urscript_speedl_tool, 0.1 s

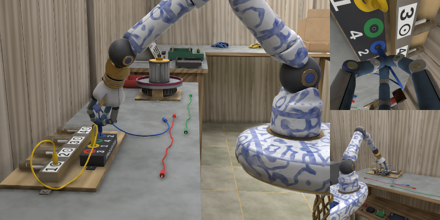R -191 346 1167, -32 86 39, -64 -50 58, 0, tips 0 -7 144, 8 3 144, -8 3 144. Base. Camera 441, 0 26 97, 100 0 0

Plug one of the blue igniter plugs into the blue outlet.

speedl(in_tool([0.003, -0.008, 0.009, 0.00, 0.00, 0.00]), a=5)
rq_move(255)
set_thumb([0.000, 0.000, 0.000])
set_index([0.000, 0.000, 0.000])
set_middle([0.000, 0.000, 0.000])
set_base([0.000, 0.000, 0.00])
